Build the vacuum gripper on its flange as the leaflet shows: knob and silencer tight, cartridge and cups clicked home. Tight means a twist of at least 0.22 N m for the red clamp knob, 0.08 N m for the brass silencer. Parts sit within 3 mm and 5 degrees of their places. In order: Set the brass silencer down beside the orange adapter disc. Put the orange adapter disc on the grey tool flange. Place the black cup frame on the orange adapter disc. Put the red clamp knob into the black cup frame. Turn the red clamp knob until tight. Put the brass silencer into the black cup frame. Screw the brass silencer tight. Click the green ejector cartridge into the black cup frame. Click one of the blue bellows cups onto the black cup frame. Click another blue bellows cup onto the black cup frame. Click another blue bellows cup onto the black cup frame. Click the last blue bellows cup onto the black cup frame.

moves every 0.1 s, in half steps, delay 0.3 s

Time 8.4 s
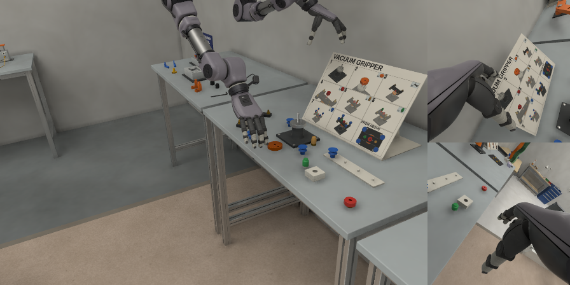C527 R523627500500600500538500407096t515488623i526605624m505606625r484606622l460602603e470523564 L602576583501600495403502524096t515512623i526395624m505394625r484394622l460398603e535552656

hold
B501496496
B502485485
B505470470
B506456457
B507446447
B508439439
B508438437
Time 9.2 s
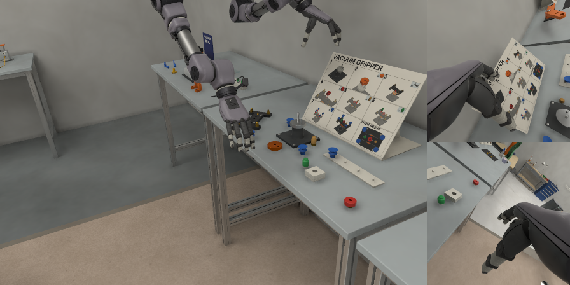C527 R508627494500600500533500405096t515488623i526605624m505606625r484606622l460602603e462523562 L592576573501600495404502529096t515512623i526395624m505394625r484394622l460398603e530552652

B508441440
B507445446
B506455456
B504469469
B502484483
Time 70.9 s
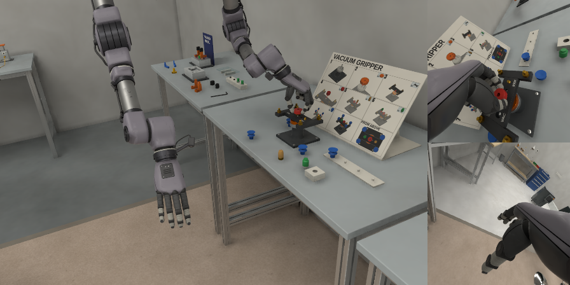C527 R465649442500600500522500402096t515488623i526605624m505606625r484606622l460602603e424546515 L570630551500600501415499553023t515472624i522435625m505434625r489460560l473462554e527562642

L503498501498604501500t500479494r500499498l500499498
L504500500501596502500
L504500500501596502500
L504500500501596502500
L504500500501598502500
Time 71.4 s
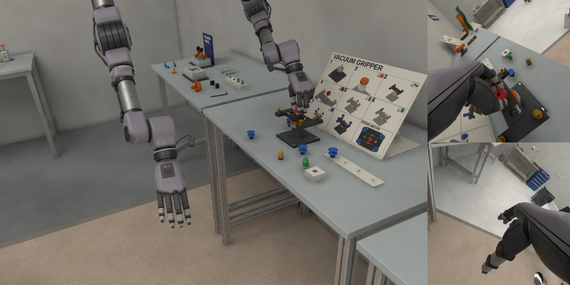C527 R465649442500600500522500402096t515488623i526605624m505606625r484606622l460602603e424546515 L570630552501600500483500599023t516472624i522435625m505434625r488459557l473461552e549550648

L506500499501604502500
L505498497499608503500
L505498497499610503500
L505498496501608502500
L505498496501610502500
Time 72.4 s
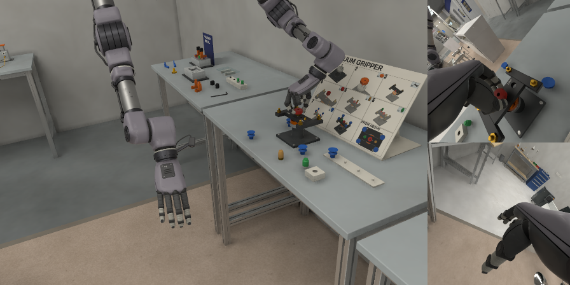C527 R466649442500600500522500402096t515488623i526605624m505606625r484606622l460602603e424546515 L571630552500600499598500482023t515472624i522435625m505434625r488458556l472461551e562558611

hold
hold
L499500498
hold
hold
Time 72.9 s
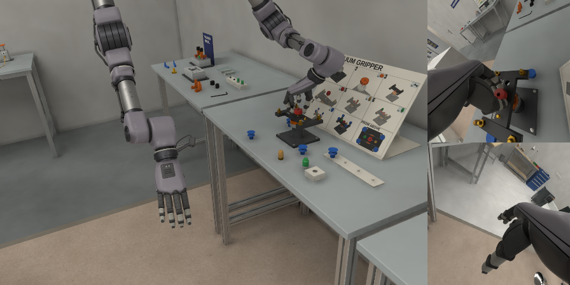C527 R466649442500600500522500402096t515488623i526605624m505606625r484606622l460602603e424546515 L571630552500600500588500453023t515472624i522435625m505434625r488458556l472461551e557562606

hold
L499500498
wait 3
L499500498500496500500t500485496i499508498m500508498r500499500l500499500
L498498496500492500500t500495499i500503499m500503499
L498498496500484500500t500501500i500499500m500500499r500501500l500501500
L498500496500474500500m500499500r500501500l500501500
L498500496500450500500i500499500m500499500
L499500498500428500500t500500499m500499500
L501500502498408501500t500502500i500498500m500497500
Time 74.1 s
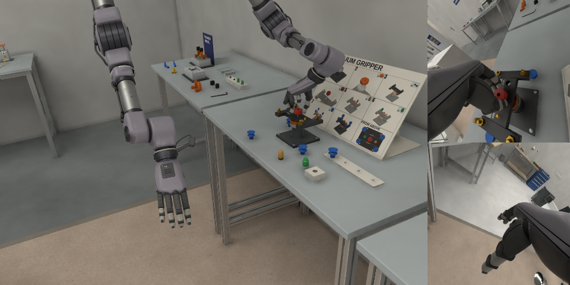C527 R466649442500600500522500402096t515488623i526605624m505606625r484606622l460602603e424546515 L571630552500600500592500460026t515474625i522433625m505432625r488458556l472461551e559560608

L501500502498398501500t500506500i500495500m500495500r500501503l500501502
L499498503498394501500i501494499m500497500r500501505l500501505
L498500501498390501500t500503500i500497500r500502506l500500506
L498500501498390501500r500501506l500501505
L498500501497394499500t500499500r500500505l500501504
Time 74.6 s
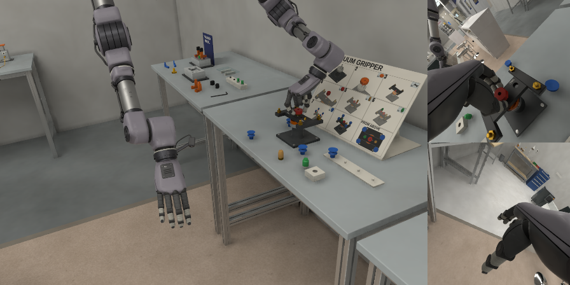C527 R466649442500600500522500402096t515488623i526605624m505606625r484606622l460602603e424546515 L571630552501600501595499531034t515478624i523429626m505428625r488459557l473462552e570547626

L498500501497398499500
L496500500497404499500
L497500499497404499500r500500501
L497500499497406499500
L499500498499402498500
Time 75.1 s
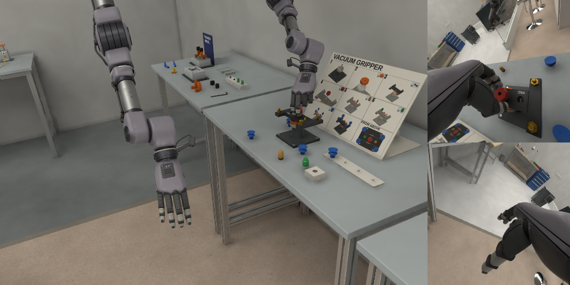C527 R466649442500600500522500402096t515488623i526605624m505606625r484606622l460602603e424546515 L571630552500600501540499592037t515479624i523427626m505428625r489460565l473463559e567541641

L499500498499396498500
L501500497500392496500
L500502500500390496500
L501502497501390497500
L501500497501392497500
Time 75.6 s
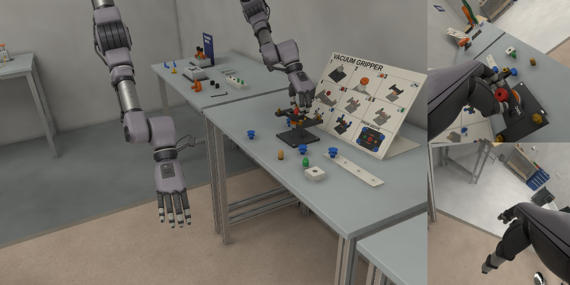C527 R466649442500600500522500402096t515488623i526605624m505606625r484606622l460602603e424546515 L571630551498600500449499586036t515479624i523427626m505428625r489460566l473463559e536557646

L502500499501392497500
L500500500502390499500
L503500501502390499500
L502498499504392498500
L500500500504390500500
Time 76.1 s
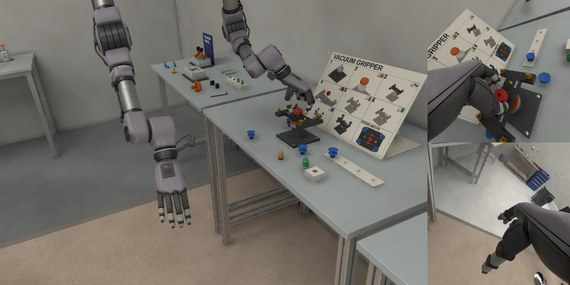C527 R466649442500600500522500402096t515488623i526605624m505606625r484606622l460602603e424546515 L571630551499600499401499517036t515479624i523427626m505428625r489460566l473463559e519568632

L500500500503390501500
L503498501504408500500
L501496502504452500500
hold
hold
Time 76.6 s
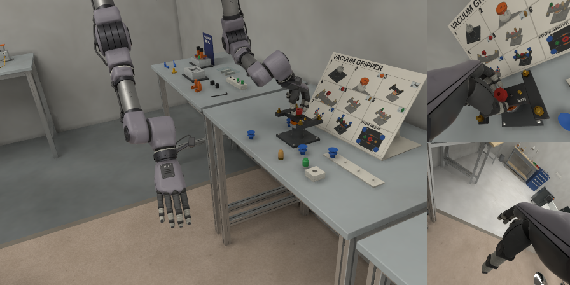C527 R466649442500600500522500402096t515488623i526605624m505606625r484606622l460602603e424546515 L571630551500600498437499422036t515479624i523427626m505428625r489460566l473463559e522574605

L500500500
Lt500497500i500504500m500503500
L500500500500504500500t500495500i499506500m500505500
L500500500500510500500
L500500500500520500500t500496500i499506500m500505500
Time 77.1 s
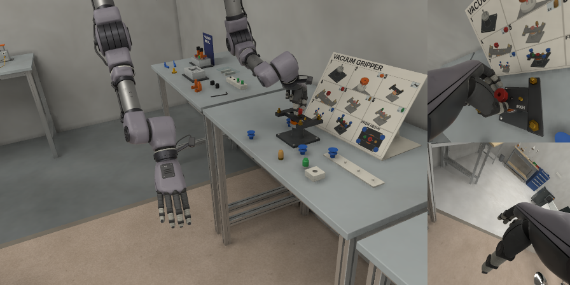C527 R466649442500600500522500402096t515488623i526605624m505606625r484606622l460602603e424546515 L571630551500600500447500415036t515479624i523427626m505428625r489460566l473463559e523574603

L500500500500536500500t501500500i500501500m500501500
L498502501500558500500t501493498i500504499m500503499r500500499l500499499
L498502501500580500500t501484495i499507497m500506497r500500497l500500498
L498502501500596500500t501479494i499510497m500510496l500500497
L500500500499604498500r500500497
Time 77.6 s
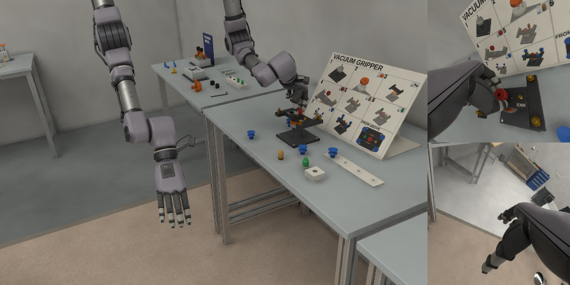C527 R466649442500600500522500402096t515488623i526605624m505606625r484606622l460602603e424546515 L571630551500600500436500424026t515475625i522434626m505433626r489460566l473463559e521574606

L501500502497608499500i499510497r500500497l500500498
L499500503498610501500l500500498
L501500502498608501500r500500497l500500498
L501500502498606501500
L501500502498608501500t500480494r500499497l500499498
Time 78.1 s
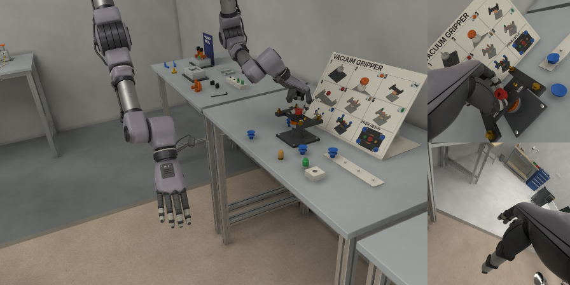C527 R465649442500600500522500402096t515488623i526605624m505606625r484606622l460602603e424546515 L571630551500600501400500496023t515472624i522435625m505434625r489460562l473463556e517571626

L501500502498608501500
L502500504498608501500
L504500503498606501500r500499498l500499498
L504500503498600501500
L504500503499596503500
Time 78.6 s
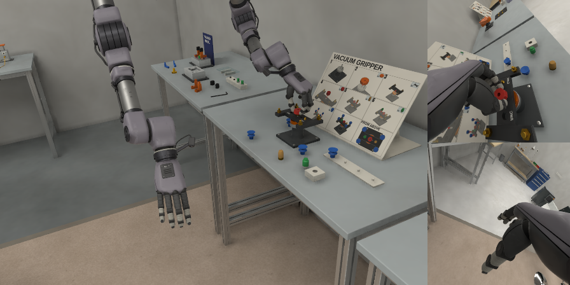C527 R465649442500600500522500402096t515488623i526605624m505606625r484606622l460602603e424546515 L570630551500600501439499580023t515472624i522435625m505434625r488459558l473462553e534558646

L505500502501594502500
L505500502501596502500r500499500l500499500
L504500500501598502500
L504500500501602502500
L504498498501608502500
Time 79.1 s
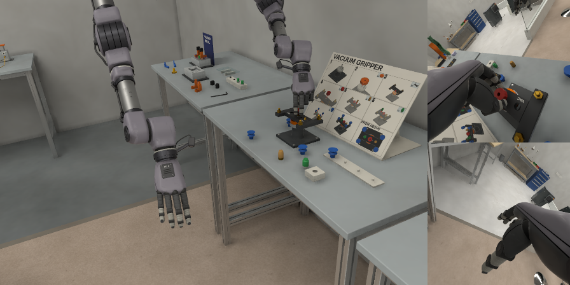C527 R466649442500600500522500402096t515488623i526605624m505606625r484606622l460602603e424546515 L570630552501600500524500597023t515472624i522435625m505434625r488458556l472461551e562543644

L504500498501610502500
L504500498501610502500
L504500498503608501500
L503500496503608501500
L503500496504606500500
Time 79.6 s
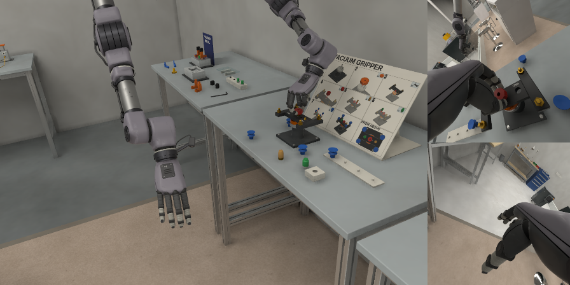C527 R466649442500600500522500402096t515488623i526605624m505606625r484606622l460602603e424546515 L571630552501600499595500531023t515472624i522435625m505434625r488457556l472460551e569549623

L501498497504572500500
L499498498504532498500
L499498498502508499500
hold
Lt501484495i499508498m500509497
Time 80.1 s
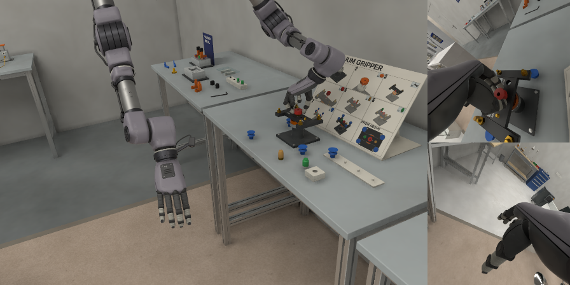C527 R465649442500600500522500402096t515488623i526605624m505606625r484606622l460602603e424546515 L571630552500600499589500454023t515472624i522435625m505433625r488457556l472460551e558561606

L499500498500496500500t500493498i500504499m500504499
L499500498500494500500t500501500i500499500m500499500
L499500498500486500500
L499500498500476500500i500499500m500499500
L500500500500454500500t500501500m500499500
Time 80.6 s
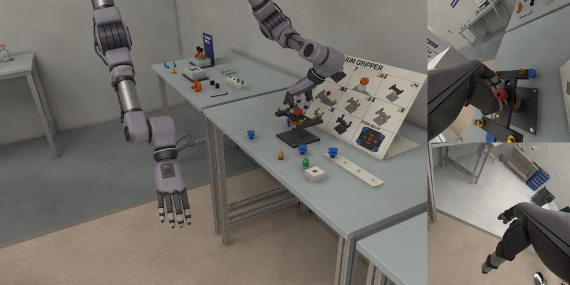C527 R466649442500600500522500402096t515488623i526605624m505606625r484606622l460602603e424546515 L571630552500600500589500454024t515472624i522434625m505433625r488457556l472460551e558562606

L500500500500432500500t500502500i500498500m500498500
L501500502498412501500t500504500i500497500m500497500
L501500502498400501500i500496500
L499500503498392501500i500498500r500501502l500501502
L498500501498390501500i500499500m500499500r500502506l500501504
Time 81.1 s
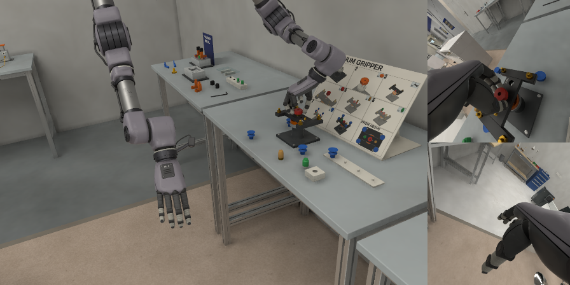C527 R465649442500600500522500402096t515488623i526605624m505606625r484606622l460602603e424546515 L571630552501600500599499484029t514475624i522432625m505431625r488457556l472460551e563557613

L498500501498390501500m500499500r500503507l501502505
L500500500498392501500i500499500r500502506l500501505
L498500501497398499500r500501504l500501504
L496498500497402499500r500500503
L495498498497406499500
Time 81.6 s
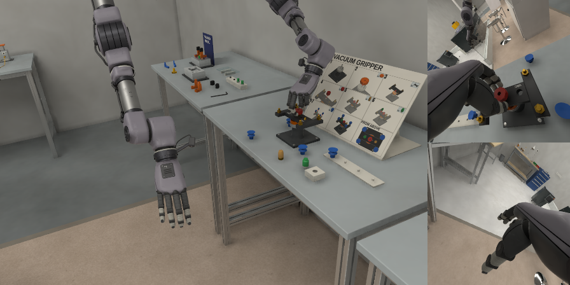C527 R466649442500600500522500402096t515488623i526605624m505606625r484606622l460602603e424546515 L571630552501600501572499569035t514478624i523428625m505428625r489459561l473461555e571542634

L498500496497404499500l500500501
L499502498498404496500
L499500498498398496500
L499500498498392496500
L500502500501390497500
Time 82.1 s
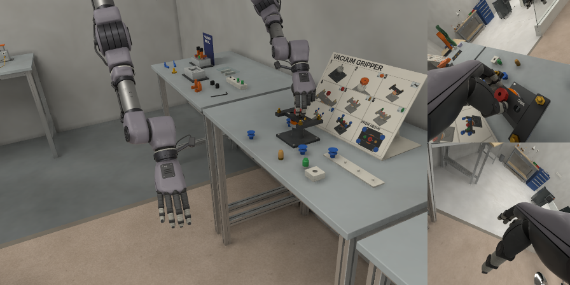C527 R466649442500600500522500402096t515488623i526605624m505606625r484606622l460602603e424546515 L571630552499600501486499599036t514478624i523428625m505428625r489460566l473462559e549550648

L501500497501390497500
L503500496501390497500
L502500499501388497500
L502500499502392499500
L502500499502390499500
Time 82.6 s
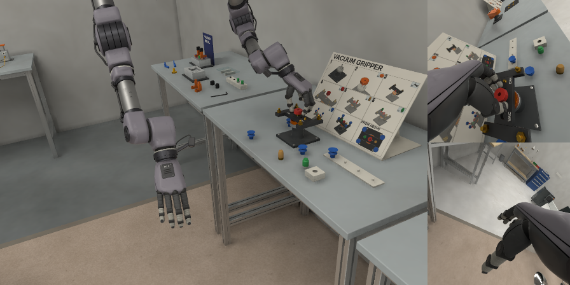C527 R466649442500600500522500402096t515488623i526605624m505606625r484606622l460602603e424546515 L571630551499600500412499547036t514478624i523428625m505428625r489460566l473462559e523566637

L502500499504390498500
L500500500504390498500
L500498500504390500500
L501498502503404501500
L503496501503440501500
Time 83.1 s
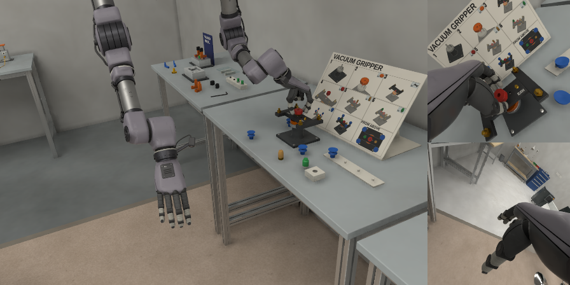C527 R466649442500600500522500402096t515488623i526605624m505606625r484606622l460602603e424546515 L571630551499600499407499464036t514478624i523428625m505428625r489460566l473462559e517573618

L501498502
hold
hold
L500500500502504499500t501498500i500502500m500502500
L500500500502508499500t501496500i500505500m500505500
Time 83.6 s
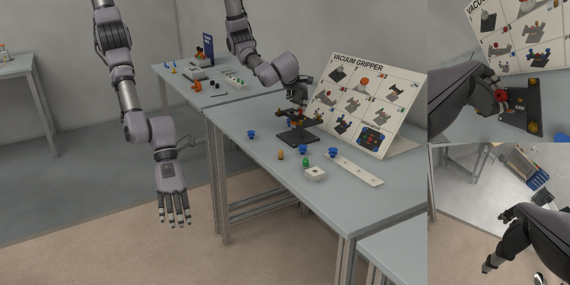C527 R466649442500600500522500402096t515488623i526605624m505606625r484606622l460602603e424546515 L572630551500600499448499415036t514478624i523428625m505428625r489460566l473462559e523574603

L498500501500516500500
L500500500500526500500t500496500i500505500m500505500
L500500500500550500500t500497500i500505500m500505500
L500502500500572500500i500501500m500501500
L498502501500592500500t500490498i500504499m500505498r500500498l500500498
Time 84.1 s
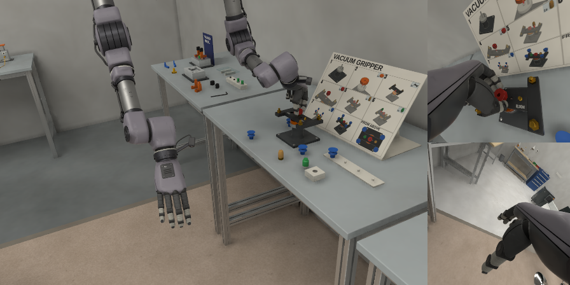C527 R466649442500600500522500402096t515488623i526605624m505606625r484606622l460602603e424546515 L571630551500600500441500420028t515475624i522432625m505432625r489460566l473462559e522574605

L498502501500604500500t501482494i499507497m500508496r500500497
L497500504498610501500t501480494i499508497m500509496l500500497
L500500504497610499500t500479493i499509497m500511496r500500497
L500500504497608499500t500480494i499509498r500500497l500500498
L500498504499608498500t499480494l500500498
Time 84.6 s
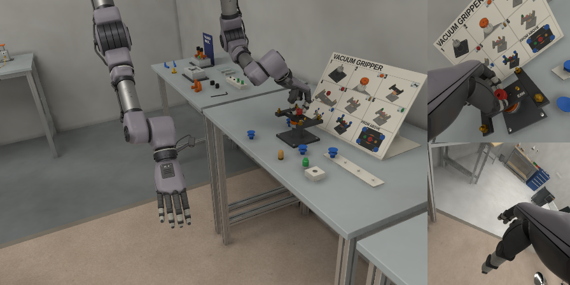C527 R465649442500600500522500402096t515488623i526605624m505606625r484606622l460602603e424546515 L571630551499600501402500479023t516472624i522436625m505434625r489460564l473462558e517571624

L502498504500608500500r500500497l500500498
L503500505498608501500
L504500505498608501500r500499497l500499498
L504498505498608501500
L506498504500602500500
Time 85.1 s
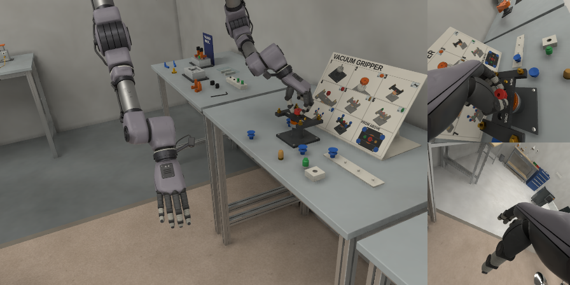C527 R465649442500600500522500402096t515488623i526605624m505606625r484606622l460602603e424546515 L570630551500600501426500568022t517473624i522437625m505435625r489460559l473462554e532560644

L506498504500596500500t499480494r500499499l500499498
L508500503501594502500
L508500503501596502500
L508500503501598502500t498480494r500499499l500499499
L509498500501604502500
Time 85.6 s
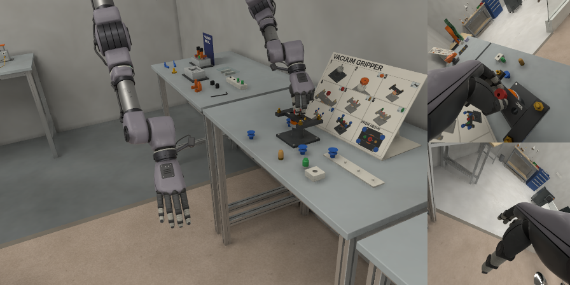C527 R465649442500600500522500402096t515488623i526605624m505606625r484606622l460602603e424546515 L570630552501600500508500600022t517472624i522436625m505434625r488459557l472461552e560545645

L508498498501608502500
L507498497501608502500
L507498497501610502500
L506498495500608500500
L506498495500608500500
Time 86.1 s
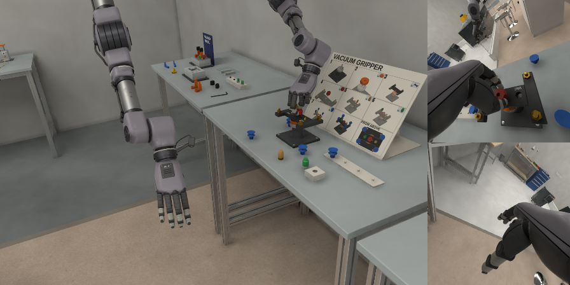C527 R465649442500600500522500402096t515488623i526605624m505606625r484606622l460602603e424546515 L570630552501600500577499564022t516471624i522435625m505434625r488457556l472460551e571542633

L504498494502608499500
L503498492503588501500
L501498493503548501500
hold
hold
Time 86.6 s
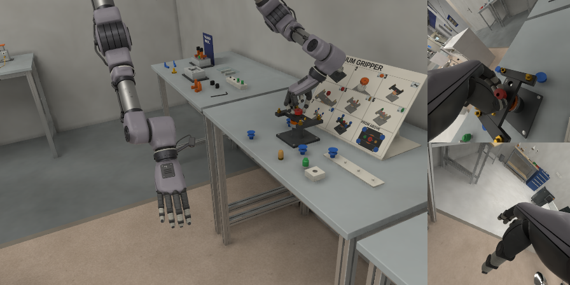C527 R466649442500600500522500402096t515488623i526605624m505606625r484606622l460602603e424546515 L571630553500600499594500465022t515471624i522436625m505433625r488457556l472460551e559560608

hold
L499500498
hold
hold
hold
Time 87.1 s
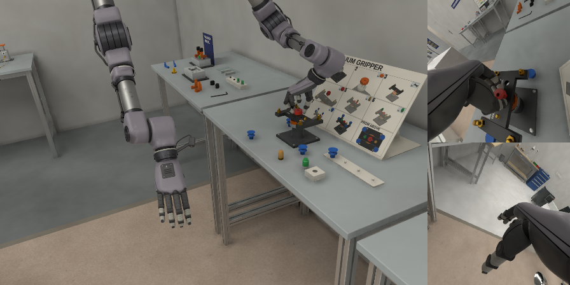C527 R466649442500600500522500402096t515488623i526605624m505606625r484606622l460602603e424546515 L572630553499600500588501453022t515471624i522436625m505433625r488457556l472460551e558561606

L499500498
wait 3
L498498496500496500500t500486496i500507498m500510497
L499498494500492500500t500495499i500502499m500503499
L499498494500484500500t500501500i500499500m500499500
L499498494499474498500
L498500496497450499500t500501500
